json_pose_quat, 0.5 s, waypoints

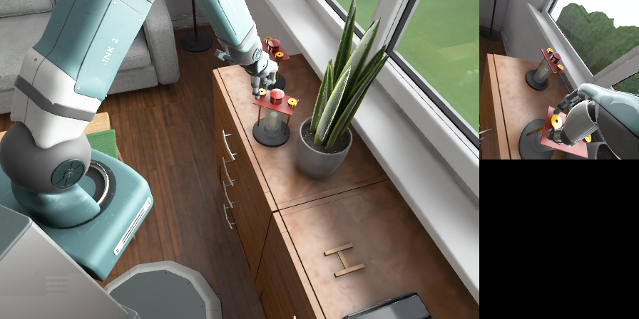R 619 -166 165, -2 0 -100, 95 -32 -2, 16, tips 12 24 125, 19 68 126, 7 43 70. Base. Camera -90 -353 810, 56 19 -80, 37 -93 3
{"arm": {"position": [0.619, -0.166, 0.165], "rotation": [0.006, -0.812, -0.584, 0.008], "gripper": 0.016, "thumb": [0.012, 0.024, 0.125], "index": [0.019, 0.068, 0.126], "middle": [0.007, 0.043, 0.070]}, "base": [0.000, 0.000, 0.000]}

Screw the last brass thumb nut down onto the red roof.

{"arm": {"position": [0.620, -0.166, 0.165], "gripper": 0.000, "thumb": [0.006, 0.040, 0.124], "index": [0.026, 0.052, 0.124], "middle": [0.007, 0.043, 0.069]}}
